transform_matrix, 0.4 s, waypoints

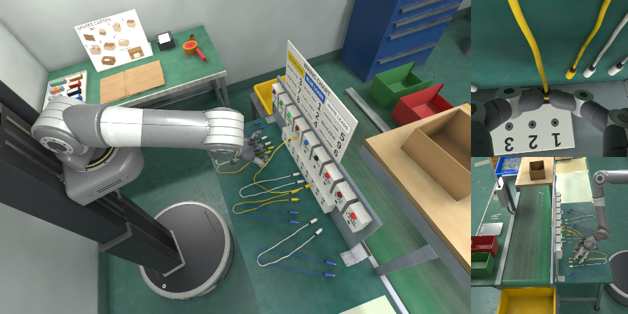R 619 -8 798, 74 -5 -67, 18 98 12, 5, tips 0 -18 158, 30 104 172, 0 10 160, -30 104 172. Base. Camera 286 -576 1781, 17 53 -83, 87 -48 -13
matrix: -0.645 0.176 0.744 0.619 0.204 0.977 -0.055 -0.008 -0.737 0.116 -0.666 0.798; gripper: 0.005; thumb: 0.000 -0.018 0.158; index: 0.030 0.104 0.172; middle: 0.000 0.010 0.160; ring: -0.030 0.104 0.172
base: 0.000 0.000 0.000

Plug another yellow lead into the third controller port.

matrix: -0.643 0.176 0.745 0.579 0.202 0.978 -0.057 -0.008 -0.739 0.114 -0.664 0.845; gripper: 0.000; thumb: 0.000 -0.009 0.153; index: 0.030 0.095 0.176; middle: 0.000 -0.004 0.152; ring: -0.030 0.099 0.175
